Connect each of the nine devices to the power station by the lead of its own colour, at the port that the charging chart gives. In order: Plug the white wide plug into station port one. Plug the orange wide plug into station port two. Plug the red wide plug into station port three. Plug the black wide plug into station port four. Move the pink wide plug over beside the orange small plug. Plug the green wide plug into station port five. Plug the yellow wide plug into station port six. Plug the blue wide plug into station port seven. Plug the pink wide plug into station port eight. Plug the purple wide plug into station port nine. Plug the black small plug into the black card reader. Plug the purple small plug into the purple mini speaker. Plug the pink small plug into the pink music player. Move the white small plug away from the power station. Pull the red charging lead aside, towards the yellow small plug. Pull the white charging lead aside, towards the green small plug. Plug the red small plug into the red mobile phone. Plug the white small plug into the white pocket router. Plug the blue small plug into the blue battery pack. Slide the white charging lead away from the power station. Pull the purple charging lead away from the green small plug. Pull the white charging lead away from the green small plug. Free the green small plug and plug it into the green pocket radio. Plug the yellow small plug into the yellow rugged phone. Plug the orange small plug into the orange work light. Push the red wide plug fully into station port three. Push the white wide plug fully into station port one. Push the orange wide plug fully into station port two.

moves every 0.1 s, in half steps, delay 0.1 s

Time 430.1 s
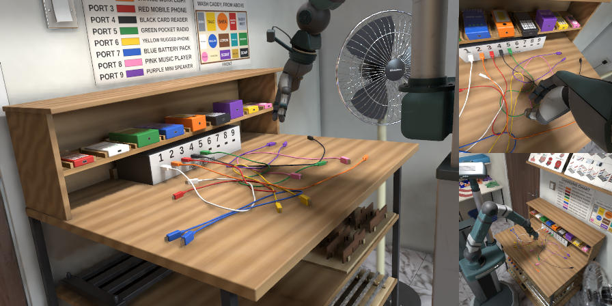C515 R529541490478588458487540591020t516529624i524565625m506565625e599425443

R534472452501448478500
R525480463500462484500
R513490478498478489500
hold
hold
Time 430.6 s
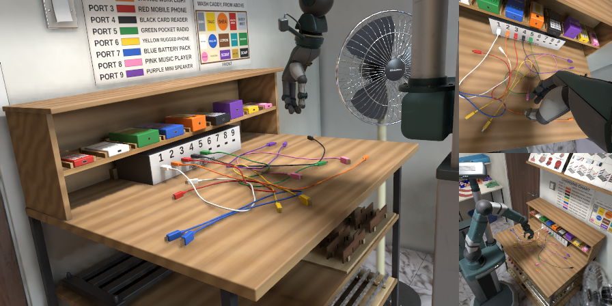C515 R536536482502590455467542584020t516529624i524565625m506565625e602422439

hold
hold
hold
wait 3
B495500500
B484500500
